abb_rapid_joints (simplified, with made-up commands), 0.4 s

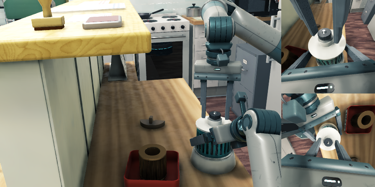R joints 124 26 -100 112 -60 84 7, 487 -73 173, 0 0 -100, 96 -27 0, 58. L joints 54 21 -45 133 -117 81 16, 489 -77 86, 24 -78 -59, -96 -29 1, 128. Torso joints 607. Camera 694 722 562, 2 -93 -36, -100 -1 -5
T_ROB_R: MoveAbsJ [123.7,26.2,-100.3,112.0,-60.2,84.4,6.8], v10, fine, tool0;
T_ROB_R: g_MoveTo 57.9;
T_ROB_L: MoveAbsJ [53.7,21.3,-44.8,133.3,-116.6,81.4,15.9], v10, fine, tool0;
T_ROB_L: g_MoveTo 128.0;
Set_torso [607.3];

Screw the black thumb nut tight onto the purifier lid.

T_ROB_R: MoveAbsJ [125.4,26.4,-98.8,110.0,-57.8,87.1,5.5], v60, fine, tool0;
T_ROB_L: MoveAbsJ [54.9,23.4,-42.4,135.3,-113.0,82.3,16.9], v50, fine, tool0;
